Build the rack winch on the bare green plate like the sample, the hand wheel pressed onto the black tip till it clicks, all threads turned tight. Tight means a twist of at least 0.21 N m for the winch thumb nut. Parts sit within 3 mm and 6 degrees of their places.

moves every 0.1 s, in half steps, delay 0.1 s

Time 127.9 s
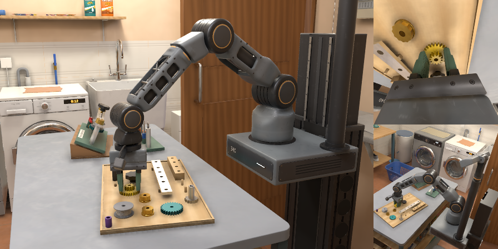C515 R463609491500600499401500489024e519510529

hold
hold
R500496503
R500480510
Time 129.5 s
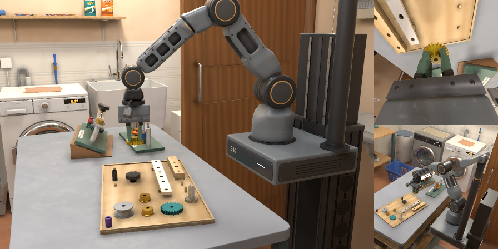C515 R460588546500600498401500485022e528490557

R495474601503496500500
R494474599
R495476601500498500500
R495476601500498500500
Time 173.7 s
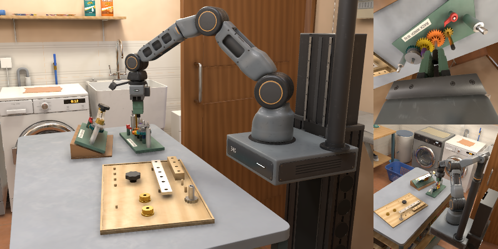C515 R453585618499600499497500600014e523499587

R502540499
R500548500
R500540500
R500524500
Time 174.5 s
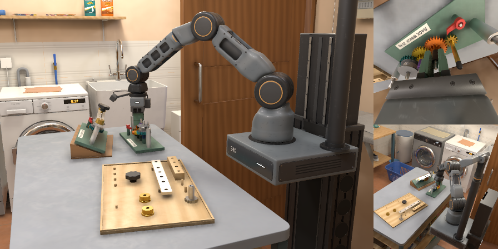C515 R453596618499600499497500600014e519503589

R500502500502500499510
R500502500502500499508
hold
hold
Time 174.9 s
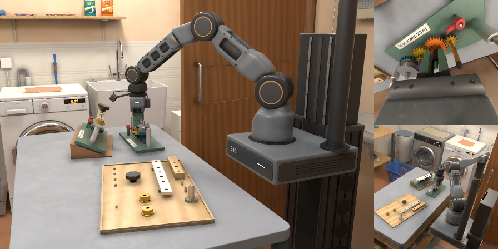C515 R453596618500600500497500600022e519503589

hold
hold
R500494500
R500474500
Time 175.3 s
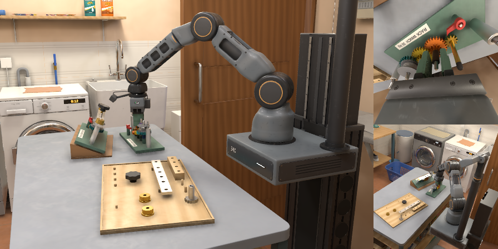C515 R453596618500600500497500600022e519503589

R500452497
R505432484
R514426465500498500500
R522450436
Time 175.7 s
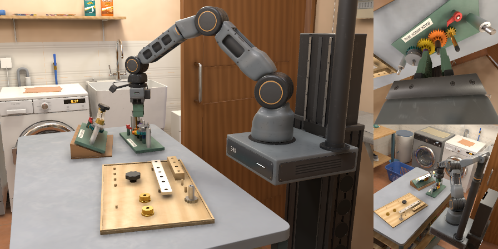C515 R455583614500600500496500600022e525496585

R530480413500496500505
R533502403
R534508402500496500500
R536510401
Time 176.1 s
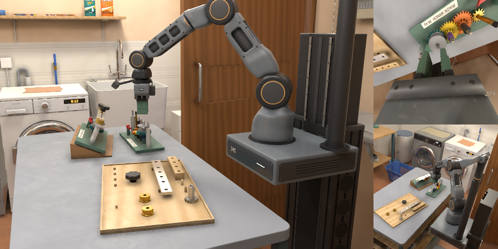C515 R462581594500600501494499600027e532488575

R534510402497496500500
R533510403
R533512403499498498500
R535512399500496500500
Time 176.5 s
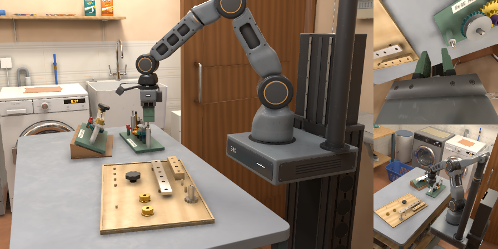C515 R471584569500600500491500600027e538484567

R534510402
R534510402499496498500
R534512402
R533510403498498501500
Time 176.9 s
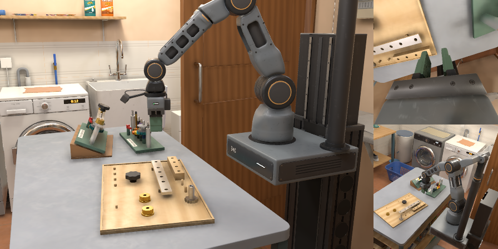C515 R478586550500600501489499599027e542483560

R533510403498496501500
R533510401
R533512401499496498500
R533512401
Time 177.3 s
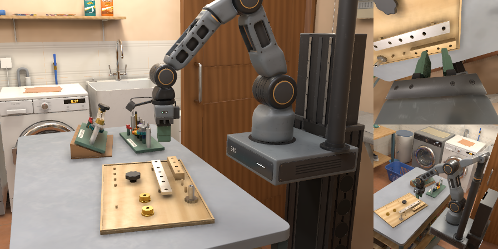C515 R486588529500600500486500599027e544482552

R533512401497496500500
R532510402
R533510403500498500500
R533512401500496500500
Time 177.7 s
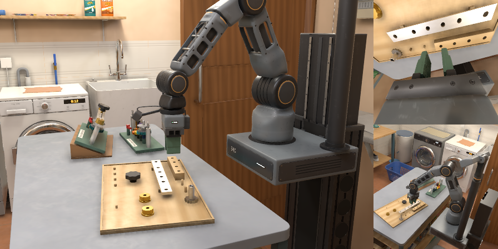C515 R493591508500600500484500599027e544484543

R533512401
R533512401499496498500
R533512403
R526516418497498500500
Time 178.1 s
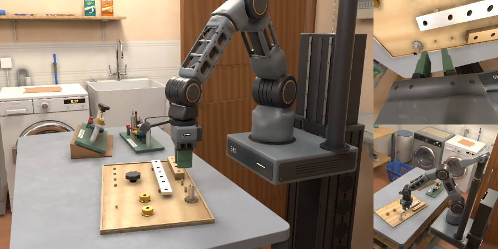C515 R502594484500600500481500598027e544488533

R520522436498498501500
R511522462
R505518484
hold
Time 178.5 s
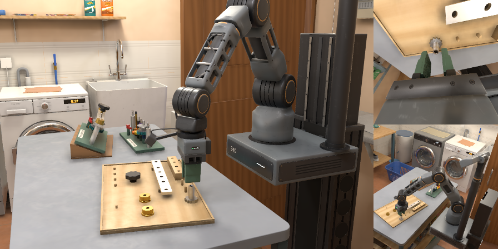C515 R504598477500600500481500598027e544492526

R500502500
hold
hold
R500512503
R501524504
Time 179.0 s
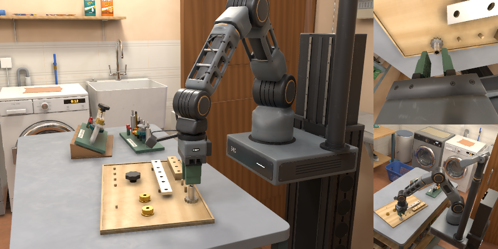C515 R504600477500600500481500598027e543493526

R501528504
R501524502499500498500
R500522500
R500518500
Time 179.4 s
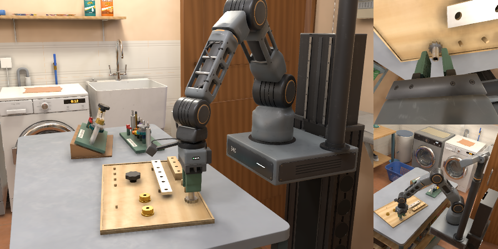C515 R504605477501600500481500598027e541495524

R500510500
hold
hold
R500500500500500500473
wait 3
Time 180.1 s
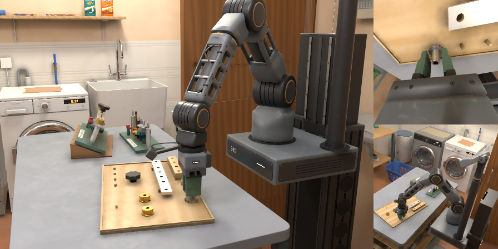C515 R505606477500600500481501598023e541496523

hold
hold
R498496501
R496476508
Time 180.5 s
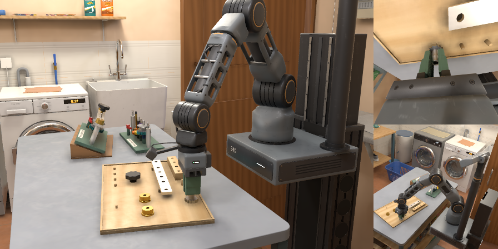C515 R505606477500600500481501598014e541496523

R493454520500498500500
R483444548
R474446572500498500500
R467456587500496500500
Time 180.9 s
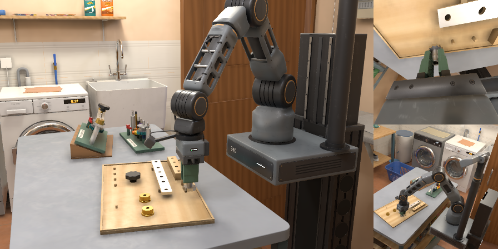C515 R502596485500600499480501598014e544489533

R466468595
R464478599503496500500
R462482600
R462482600501496502500
